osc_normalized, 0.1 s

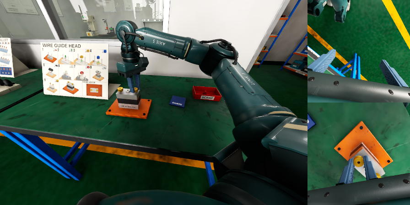R 506 -157 117, 0 0 -100, -42 91 0, 24. L 264 387 240, 0 0 -100, 0 100 0, 110. Base. Head -28 37. Camera 106 -41 345, 71 -37 -60, -47 -88 0

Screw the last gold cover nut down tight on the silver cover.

[-0.001, 0.003, 0.000, 0.000, -0.001, -0.346, 0.99, 0.000, 0.000, 0.000, 0.000, 0.000, 0.000, -1.00, 0.000, 0.000, 0.000, 0.000, 0.000]
